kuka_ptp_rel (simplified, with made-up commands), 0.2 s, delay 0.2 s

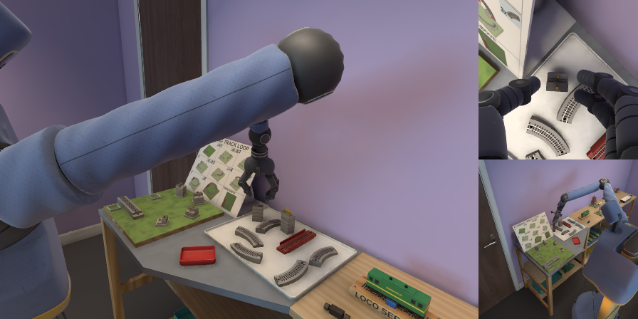R joints 120 33 -121 105 -54 10 -146, 831 -108 120, 23 20 -95, 63 -78 -1, 49, tips 0 -37 177, 15 35 178, -15 34 178. Torso joints 603. Camera 98 -824 566, 63 72 -29, 76 -66 2

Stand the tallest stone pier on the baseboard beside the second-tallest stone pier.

GRIP(48.8)
